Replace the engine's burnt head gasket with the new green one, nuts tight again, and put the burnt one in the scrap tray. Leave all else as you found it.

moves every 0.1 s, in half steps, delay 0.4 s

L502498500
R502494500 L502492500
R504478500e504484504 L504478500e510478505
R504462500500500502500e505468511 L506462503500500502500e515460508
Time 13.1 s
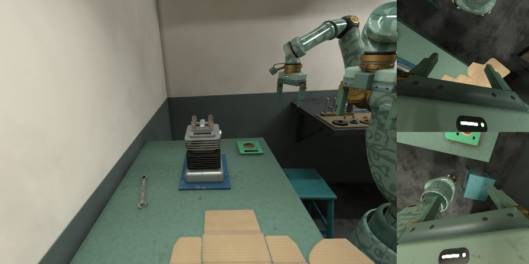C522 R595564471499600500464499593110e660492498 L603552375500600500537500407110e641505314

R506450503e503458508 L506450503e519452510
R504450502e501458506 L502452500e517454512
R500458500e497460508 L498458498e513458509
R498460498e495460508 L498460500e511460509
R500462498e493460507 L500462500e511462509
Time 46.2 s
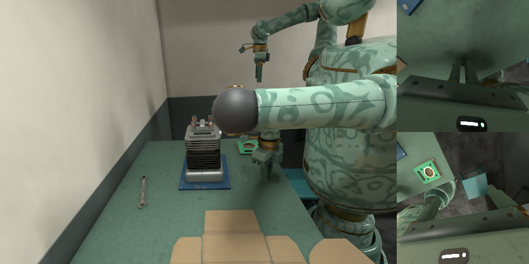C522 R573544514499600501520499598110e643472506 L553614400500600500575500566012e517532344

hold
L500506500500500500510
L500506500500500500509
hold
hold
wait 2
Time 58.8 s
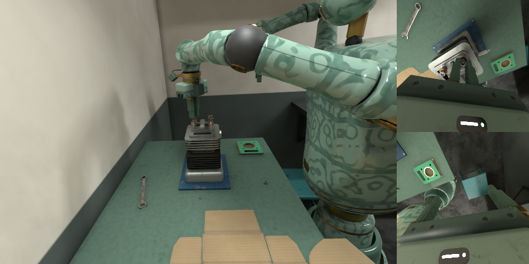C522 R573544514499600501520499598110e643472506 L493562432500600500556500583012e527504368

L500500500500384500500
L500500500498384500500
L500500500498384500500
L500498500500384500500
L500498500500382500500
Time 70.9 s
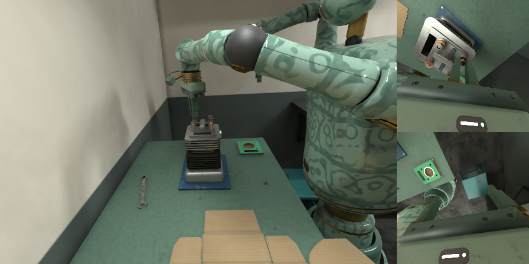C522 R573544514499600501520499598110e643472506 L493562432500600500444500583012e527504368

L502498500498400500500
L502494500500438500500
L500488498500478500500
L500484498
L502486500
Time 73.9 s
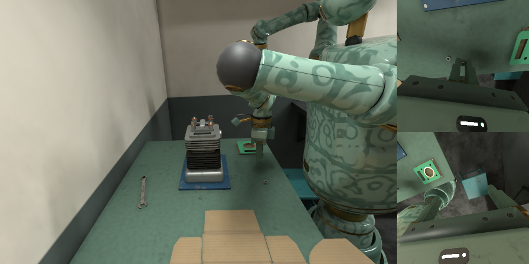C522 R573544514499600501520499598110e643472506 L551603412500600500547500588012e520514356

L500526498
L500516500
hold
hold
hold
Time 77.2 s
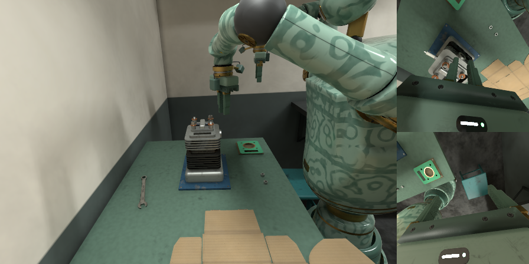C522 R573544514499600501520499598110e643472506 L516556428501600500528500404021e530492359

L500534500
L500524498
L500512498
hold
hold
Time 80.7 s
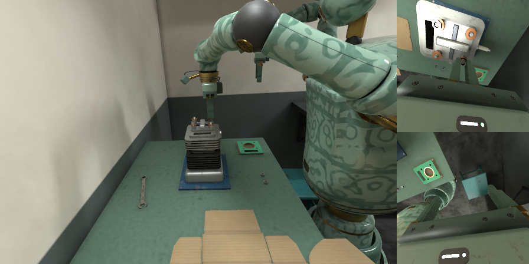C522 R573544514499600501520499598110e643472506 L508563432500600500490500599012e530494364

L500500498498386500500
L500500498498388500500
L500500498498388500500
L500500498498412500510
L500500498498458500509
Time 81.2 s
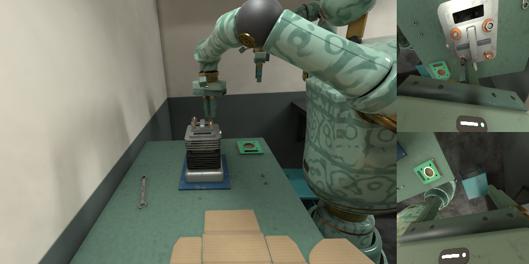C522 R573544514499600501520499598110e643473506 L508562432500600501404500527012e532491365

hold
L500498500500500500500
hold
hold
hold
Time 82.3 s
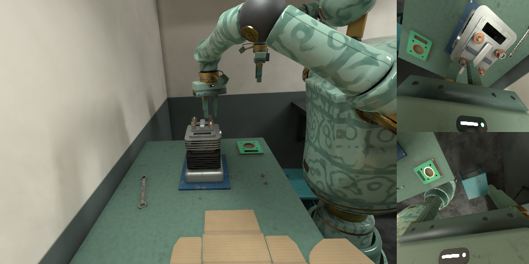C522 R573544514499600501520499598110e643472506 L508563432500600500402500481021e533490366

L500498500500616500500
L500500498500616500500
L502500498502618500500
L500498500502618500500
L500498500500616500500
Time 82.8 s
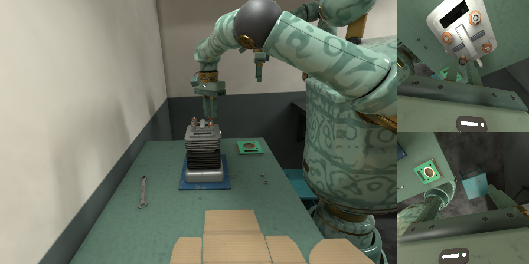C522 R573544514499600501520499598110e643472506 L508562432500600500449500586021e531493365

L502500500500616500500
L502500500502616500500
L500500498502616500500
L500498498502616500500
L500498500500616500500e502498500
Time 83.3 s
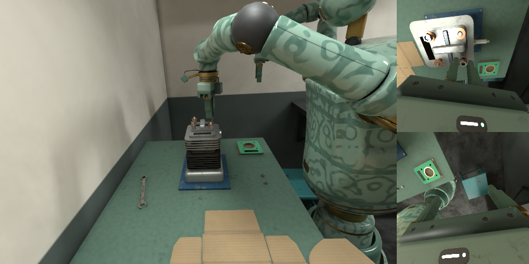C522 R573544514499600501520499598110e643472506 L508562432500600500546500589021e530495364

L500500500500618500500
L502500500502618500500
L502500500502616500500
L500498498500616500500
L500498498500616500500
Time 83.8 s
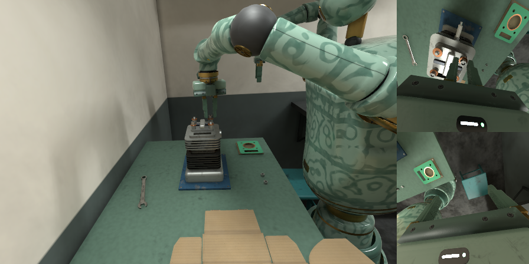C522 R573544514499600501520499598110e643472506 L508562432500600500599500487021e529496364

L500500500500616500500
L500500500502616500500
L502498500502608500500
L502498500500568500500
L502500500500524500479
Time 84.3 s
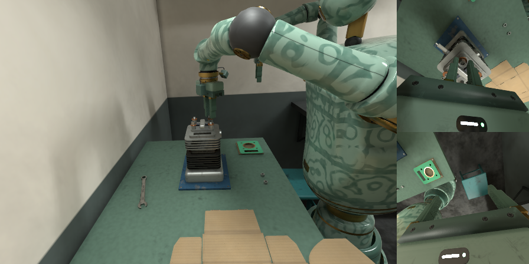C522 R573544514499600501520499598110e643472506 L508563432500600500532500405021e528497363

hold
hold
hold
hold
hold
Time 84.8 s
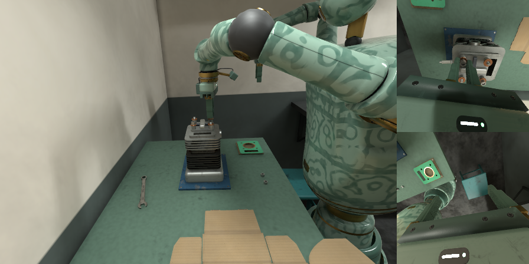C522 R573544514499600501520499598110e643472506 L508562432500600500479500402012e528498363

L500498498498450500500
L500498498498400500500
L500498498500384500500
L500498498500384500500
L500498498500384500500e504492502
L500498498498384500500
L500498498498384500500
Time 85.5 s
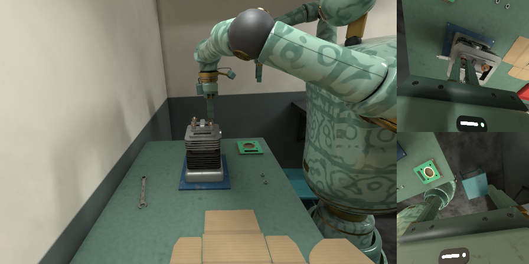C522 R573544514500600501520499598110e643472506 L508562432500600500528500404012e528498363

L500498498498384500500
L500498498498384500500
L500498498498382500500
L500498498498382500500
L500498498498384500500
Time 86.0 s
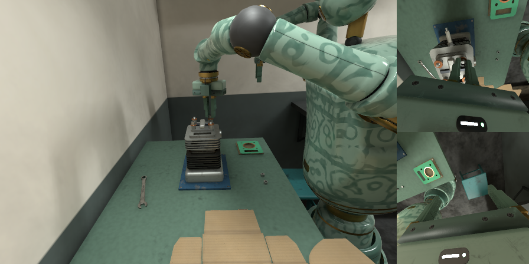C522 R573544514499600501520499598110e643472506 L508562432500600500596500472012e529497363

L500498498498384500500
L500498498498384500500
L500498498498384500500e508490505
L500498498498384500500
L500498498498384500500
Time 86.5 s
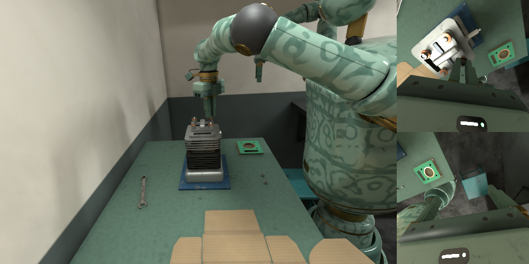C522 R573544514499600501520499598110e643472506 L508562432500600500567499574012e529496364

L500498498498382500500
L500498498498382500500
L500498498498384500500
L500498498498384500500
L500498498498384500500
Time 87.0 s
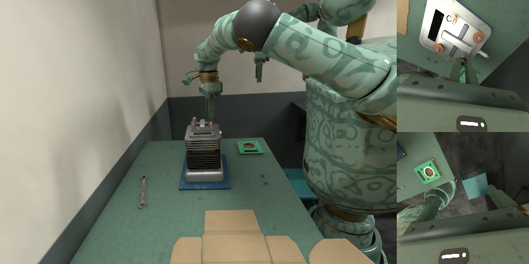C522 R573544514499600501520499598110e643472506 L508562432500600501453500588012e531493364

L500498498498384500500e513486511
L500498498498392500510
L500500498498432500509
L500500500500476500500
hold
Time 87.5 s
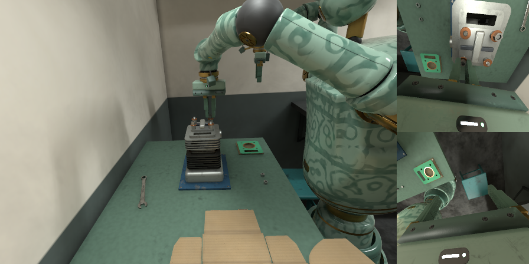C522 R573544514499600501520499598110e643472506 L508562432500600500400500507012e532492365

hold
hold
L502498498500550500500
L502498498500600500500
L500498500500616500500
L500500500500616500500
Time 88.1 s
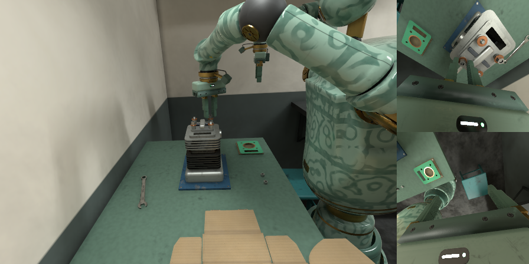C522 R573544514499600501520499598110e643472506 L508562432500600500410500456021e534490366

L502500500500616500500
L502500500500616500500
L500498500502618500500
L500498498502618500500
L502500498500616500500
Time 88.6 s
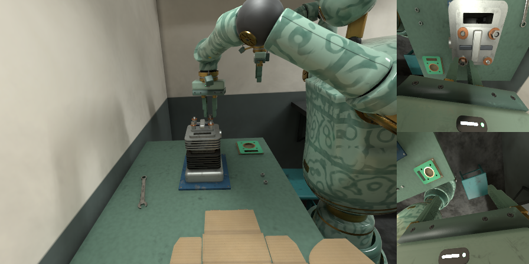C522 R573544514499600501520499598110e643473506 L508562432500600500407500536021e532492365

L500500500500616500500
L500498500502616500500
L500498500502616500500
L502500500500616500500
L502500500500618502500
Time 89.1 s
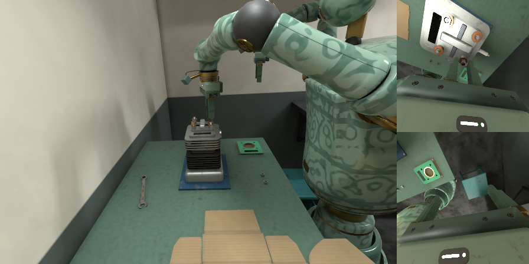C522 R573544514499600501520499598110e643473506 L508562432500600500491500600021e530494364

L500498500502618500500
L500498498502616500500
L500500498500616500500
L502500500500616500500e502498502
L502500500500616500500
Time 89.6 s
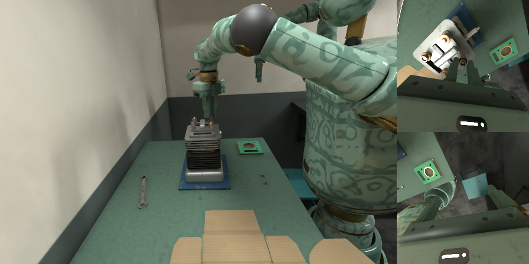C522 R573544514499600501520499598110e643473506 L508562432500600500586500551021e529496364

L500498498500616500500
L500500498500616500500
L500500500500616500500
L502498500500618500500
L502498500502610500500
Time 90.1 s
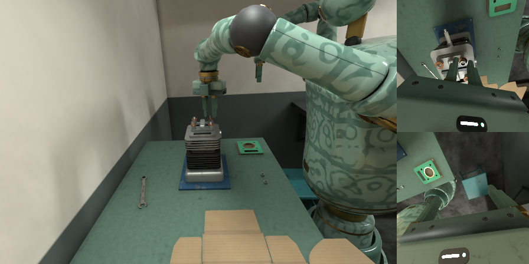C522 R573544514499600501520499598110e643472506 L508562432500600500577500436021e528497363

L500498500500566500500
L500500498500522500479
hold
hold
hold
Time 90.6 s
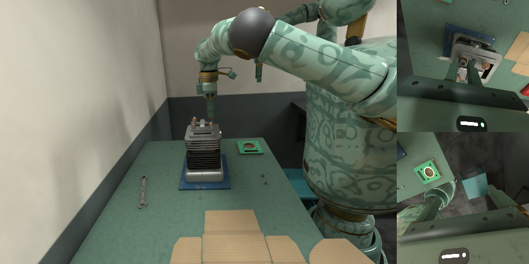C522 R573544514499600501520499598110e643472506 L508562432500600500484500401021e528498363

hold
hold
L500498498498450500500
L500498498498400500500
L500498498500384500500
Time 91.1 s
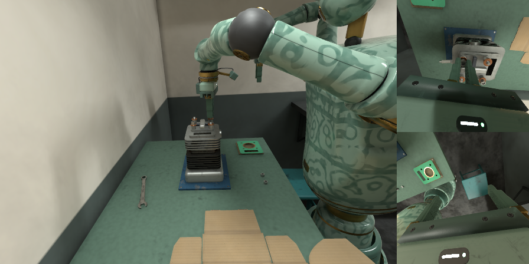C522 R573544514499600501520499598110e643472506 L508562432500600500480500402012e528498363

L500498498500384500500
L500498498500384500500
L500498498500384500500
L500498498500384500500e504492500
L500498498498384500500
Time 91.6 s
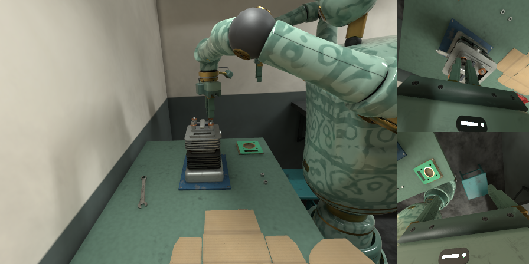C522 R573544514499600501520499598110e643472506 L508562432500600500548500413012e528497363

L500498498498384500500
L500498498500384500500
L500498498500382500500
L500498498498382500500
L500498498498384500500
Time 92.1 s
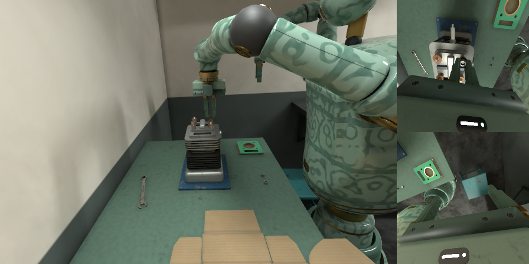C522 R573544514499600501520499598110e643472506 L508562432500600500600500505012e529496363

L500498498498384500500e508490505
L500498498500384500500
L500498498498384500500
L500498498498384500500
L500498498498382500500
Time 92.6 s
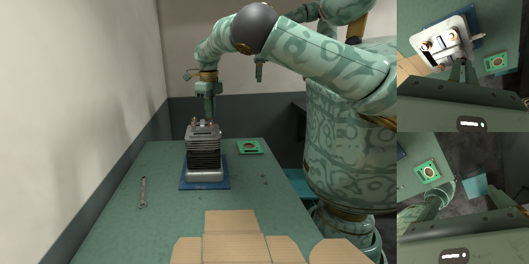C522 R573544514500600501520499598110e643472506 L508562432500600500539500592012e530495364

L500498498498382500500
L500498498498384500500
L500500498498384500500
L500500498498384500500
L500500498498384500500e513486507
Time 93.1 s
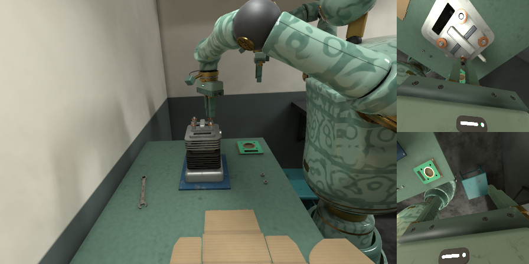C522 R573544514499600501520499598110e643472506 L508562432500600500434500575012e531493364

L500500498498392500510
L500500498498432500509
L500498498500476500500
hold
L502498500
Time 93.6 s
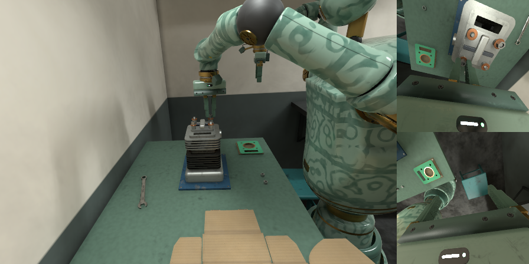C522 R573544514500600501520499598110e643472506 L508562432500600500401500485012e533491366

hold
hold
hold
L500500500500548500500
L500500500500596500500
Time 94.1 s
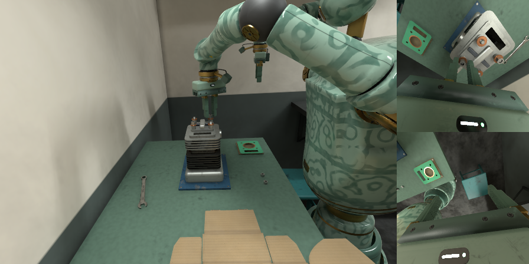C522 R573544514499600501520499598110e643472506 L508562432500600500410500456021e534490366

L500498498500612500500
L502498498500612500500
L502500500500612500500
L500500500502614500500
L500498500502614500500
L500500498500612500500
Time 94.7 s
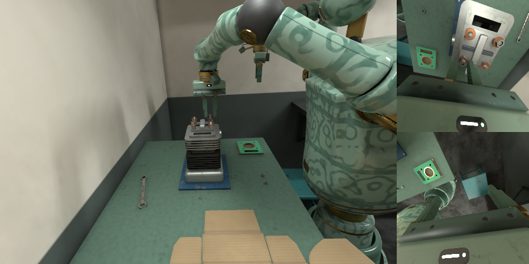C522 R573544514500600501520499598110e643472506 L508562432500600500401500512021e532491365

L502500500500612500500
L500498500502612500500
L500498500502612500500
L502500498500612500500
L502500498500612500500
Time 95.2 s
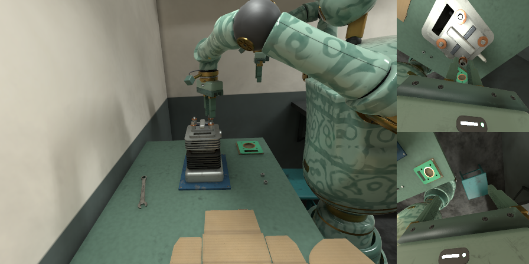C522 R573544514499600501520499598110e643472506 L508562432500600500464500593021e530494364

L500498500502614500500
L500498500502614500500
L500500500500612500500
L500500500500612500500
L502500500502612500500
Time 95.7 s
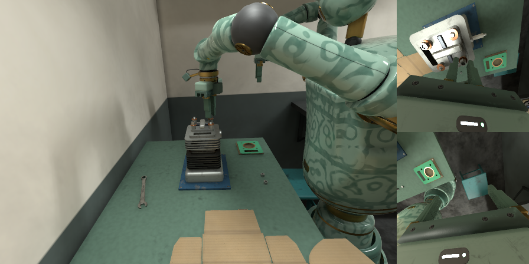C522 R573544514499600501520499598110e643472506 L508562432500600500573500568021e529496363

L502498498502612500500
L500498498500604500500
L500500500500564500500
L502500500500522500479
hold
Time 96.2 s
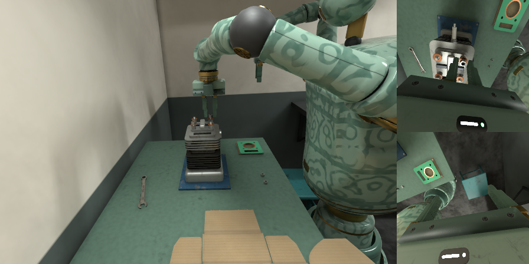C522 R573544514499600501520499598110e643472506 L508562432500600500598500478021e528497363

hold
hold
L500498498500500500500
hold
hold
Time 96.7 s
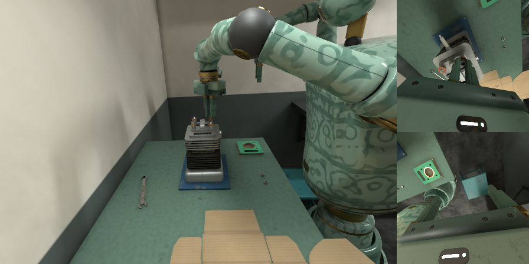C522 R573544514500600501520499598110e643472506 L508562432500600500575500433012e528497363

L500498498500450500500e506490505
L500498498500402500500
L500498500500386500500
L500498498498384500500
L500498498498384500500
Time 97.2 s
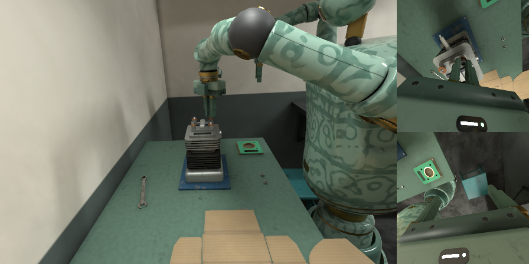C522 R573544514499600501520499598110e643472506 L508562432500600500584500446012e528497363

L500498498500384500500
L500498498500384502500
L500498498498384500500
L500498498498384500500
L500498498498384500500
